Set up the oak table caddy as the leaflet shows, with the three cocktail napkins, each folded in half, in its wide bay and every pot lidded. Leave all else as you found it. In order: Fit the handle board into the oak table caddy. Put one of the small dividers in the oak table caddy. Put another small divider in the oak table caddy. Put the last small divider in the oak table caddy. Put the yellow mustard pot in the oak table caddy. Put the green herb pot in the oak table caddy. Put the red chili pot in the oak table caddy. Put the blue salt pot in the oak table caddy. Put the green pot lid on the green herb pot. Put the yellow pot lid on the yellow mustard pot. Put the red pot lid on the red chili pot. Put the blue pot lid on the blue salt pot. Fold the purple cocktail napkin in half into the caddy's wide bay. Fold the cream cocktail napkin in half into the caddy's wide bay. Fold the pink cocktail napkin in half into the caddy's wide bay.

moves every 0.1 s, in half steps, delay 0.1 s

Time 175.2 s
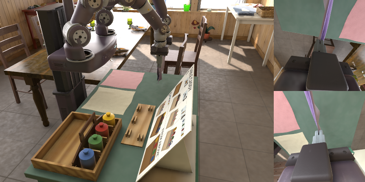C531 R535630536500600501597500474002e489526510 L547629579500600500403500526002e512511577

hold
hold
hold
hold
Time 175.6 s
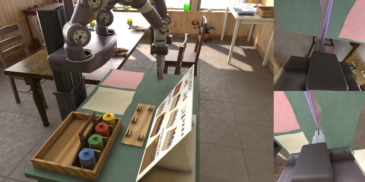C531 R535630536500600501597500474002e489526510 L546629580500600500403500526002e512511577

hold
hold
hold
hold
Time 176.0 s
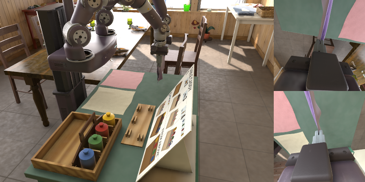C531 R535630536500600501597500474002e489526510 L546629580500600500403500526002e512511577

B499499500
B493496500
B483491499
B472484498
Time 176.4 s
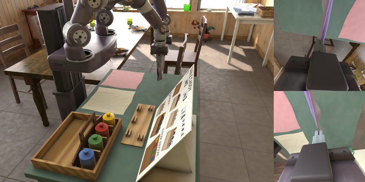C531 R534630536500600501597500474002e488526509 L546629579499600500403499526002e511510576

B461478498
R490494495 B452473498
B447471497
B445469497
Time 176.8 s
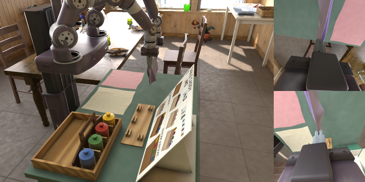C531 R517630530500600501596500474002e471525504 L529629573500600500404500527002e494510570

L504502502 B443468497
B445470497
B450472497
B457476498
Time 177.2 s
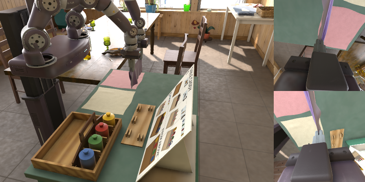C531 R491629521500600501596500473002e445526495 L503629564500600500404500528002e469511562

B465480499
B476487499
B488493499
hold
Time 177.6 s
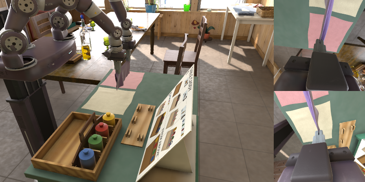C531 R474629515501600501596500472002e428526490 L486628558500600500404500528002e453511557

hold
hold
hold
hold
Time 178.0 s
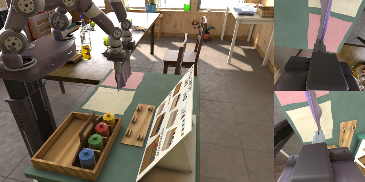C531 R475630516500600501596500472002e428526490 L487629559499600500404500528002e452511556

hold
hold
hold
hold
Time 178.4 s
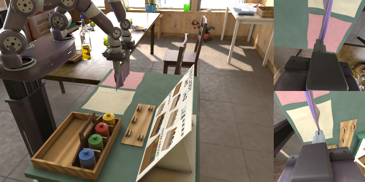C531 R474629515500600501596500472002e428526490 L486629558500600500404500528002e452511556

hold
R496498498 L496498498
hold
hold
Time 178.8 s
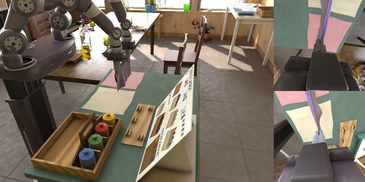C531 R474630515500600501596500472002e427526490 L486629558500600500404500528002e452510556

hold
hold
hold
hold
